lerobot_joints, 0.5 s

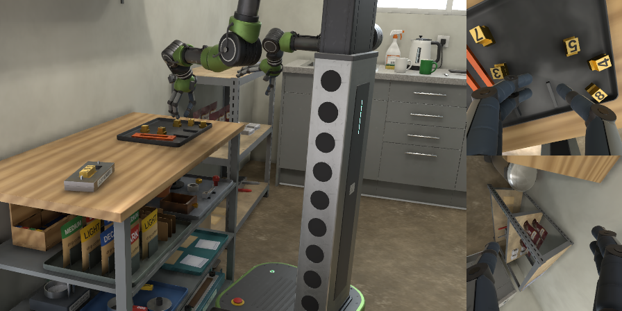R joints -3 -34 125 -32 -82 -14, 370 -296 167, 75 -19 -64, 61 58 54, 126, tips 0 -75 146, 12 74 147, -12 74 147. L joints -17 5 85 36 -79 91, 490 39 71, 14 4 -99, -17 -98 -7, 34, tips 0 26 146, 12 -25 147, -12 -24 146. Torso joints 789. Base. Camera -626 1486 450, 50 -82 -28, -85 -53 4
{"right_j1.pos": -3.2, "right_j2.pos": -33.9, "right_j3.pos": 125.0, "right_j4.pos": -32.5, "right_j5.pos": -82.0, "right_j6.pos": -13.6, "right_grip.pos": 100, "right_thumb_x.pos": 0.0, "right_thumb_y.pos": -74.9, "right_thumb_z.pos": 145.6, "right_index_x.pos": 11.5, "right_index_y.pos": 73.7, "right_index_z.pos": 146.7, "right_middle_x.pos": -11.5, "right_middle_y.pos": 73.7, "right_middle_z.pos": 146.7, "left_j1.pos": -17.3, "left_j2.pos": 4.6, "left_j3.pos": 84.6, "left_j4.pos": 35.7, "left_j5.pos": -79.4, "left_j6.pos": 90.8, "left_grip.pos": 27, "left_thumb_x.pos": 0.0, "left_thumb_y.pos": 26.1, "left_thumb_z.pos": 146.0, "left_index_x.pos": 11.5, "left_index_y.pos": -24.9, "left_index_z.pos": 146.6, "left_middle_x.pos": -11.5, "left_middle_y.pos": -24.4, "left_middle_z.pos": 146.5, "t1.pos": 788.8, "forward.pos": 0.0, "left.pos": 0.0, "turn_left.pos": 0.0}

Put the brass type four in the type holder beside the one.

{"right_j1.pos": -3.3, "right_j2.pos": -34.0, "right_j3.pos": 125.0, "right_j4.pos": -32.5, "right_j5.pos": -82.0, "right_j6.pos": -13.6, "right_grip.pos": 100, "right_thumb_x.pos": 0.0, "right_thumb_y.pos": -74.8, "right_thumb_z.pos": 145.6, "right_index_x.pos": 11.5, "right_index_y.pos": 73.6, "right_index_z.pos": 146.7, "right_middle_x.pos": -11.5, "right_middle_y.pos": 73.6, "right_middle_z.pos": 146.8, "left_j1.pos": -29.3, "left_j2.pos": 12.8, "left_j3.pos": 72.5, "left_j4.pos": 29.8, "left_j5.pos": -61.4, "left_j6.pos": 109.2, "left_grip.pos": 27, "left_thumb_x.pos": 0.0, "left_thumb_y.pos": 26.4, "left_thumb_z.pos": 146.0, "left_index_x.pos": 11.5, "left_index_y.pos": -24.8, "left_index_z.pos": 146.7, "left_middle_x.pos": -11.5, "left_middle_y.pos": -24.5, "left_middle_z.pos": 146.4, "t1.pos": 788.7, "forward.pos": 0.1, "left.pos": 0.0, "turn_left.pos": 0.0}
